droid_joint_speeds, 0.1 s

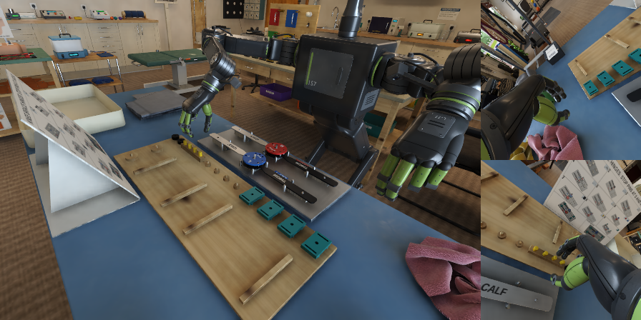R joints 97 44 -100 109 -123 73 -103, 531 -167 81, 0 0 -100, 100 -9 0, 42, tips 15 18 124, 24 75 125, 7 75 125, -10 40 66, -21 39 59. L joints 86 78 -68 108 76 -76 30, 479 391 181, 0 1 -100, -100 -1 0, 24, tips 15 -27 125, 24 -67 125, 6 -67 125, -10 -40 66, -21 -39 60. Torso joints 324. Base. Camera 906 456 440, -57 -62 -55, -76 65 4

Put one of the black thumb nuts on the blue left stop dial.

[-0.10, 0.37, -0.02, -0.32, 0.10, -0.47, -0.68, 0.58, 0.000, 0.000, 0.000, 0.000, 0.000, 0.000, 0.000, 0.000, 0.000, 0.000, 0.000, 0.000, 0.000, 0.000, 0.000, 0.00, 0.00, 0.00, 0.00, 0.00, 0.00, 0.00, 0.75, 0.000, 0.000, 0.000, 0.000, 0.000, 0.000, 0.000, 0.000, 0.000, 0.000, 0.000, 0.000, 0.000, 0.000, 0.000, 0.000, 0.000, 0.000, 0.00]
